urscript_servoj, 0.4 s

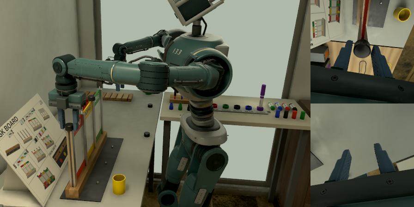R joints 114 97 -121 126 -97 85 61, 303 -405 187, 0 0 -100, -51 -86 0, 44. L joints 106 42 -105 83 -78 87 -73, 531 248 283, 0 0 -100, -92 38 0, 36. Torso joints 485. Base. Camera 449 1257 763, -19 -91 -37, -98 19 3
servoj([1.9835, 1.6931, -2.1203, 2.2075, -1.6989, 1.4879, 1.0733]) # right
rq_move(152) # right
servoj([1.8484, 0.7290, -1.8353, 1.4459, -1.3611, 1.5223, -1.2801]) # left
rq_move(171) # left
set_torso([0.485])
set_base([0.000, 0.000, 0.0000])

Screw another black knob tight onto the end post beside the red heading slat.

servoj([1.8856, 0.7200, -1.8940, 1.4447, -1.3263, 1.4931, -0.3399]) # left
set_base([0.000, 0.000, -0.0002])
